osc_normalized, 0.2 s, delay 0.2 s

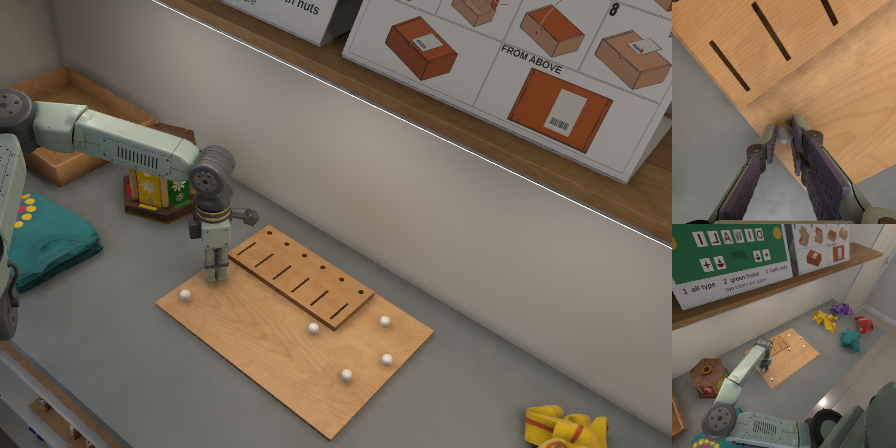R 659 -56 28, 0 0 -100, -60 -80 0, 18. Base. Camera -28 -775 1025, 63 41 -66, 61 -79 9

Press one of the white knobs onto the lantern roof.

[0.000, 0.000, 0.056, 0.000, 0.000, 0.000, 0.86, 0.000, 0.000, 0.000]
